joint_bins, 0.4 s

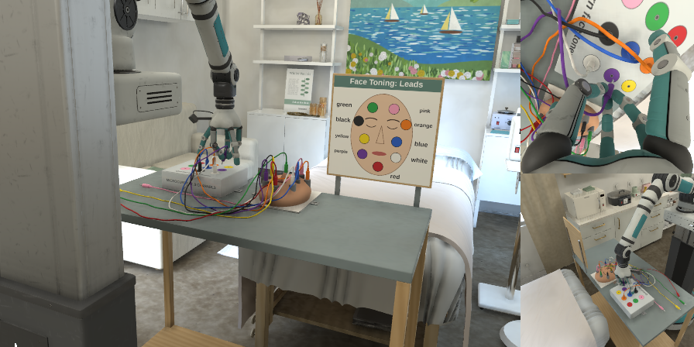R joints -7 59 80 0 41 28, 674 80 111, 0 0 -100, 94 -35 0, 8, tips 0 -11 146, 89 -29 145, 8 11 146, -6 9 146, -89 -29 146. Torso joints 877. Base. Camera -589 -612 430, 88 40 -25, 42 -91 3

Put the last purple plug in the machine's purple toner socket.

129 134 126 130 124 126 0 128 126 129 128 128 128 129 130 129 127 130 129 128 128 128 128 128 128 128
